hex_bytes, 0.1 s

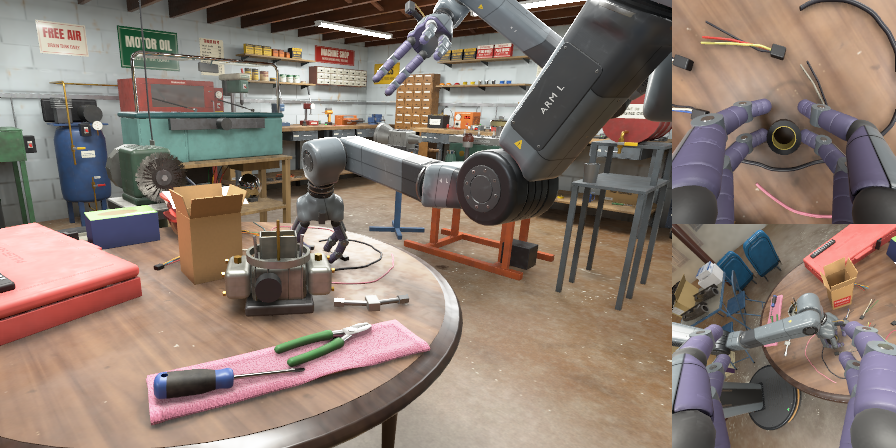R 160 -89 1046, -51 60 -62, -48 40 78, 151, tips 22 -87 176, 22 87 176, -22 87 176, -22 -87 176. L -40 359 1031, -5 94 34, 99 0 14, 32, tips 22 26 175, 22 -26 175, -22 -30 175, -22 31 175. Camera 385, 0 27 96, 100 -2 0

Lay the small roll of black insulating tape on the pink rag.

8008008008008008000008008008008008008008008008008008008008058047F4800800800CE580089A83680073784180074A8488008B7848
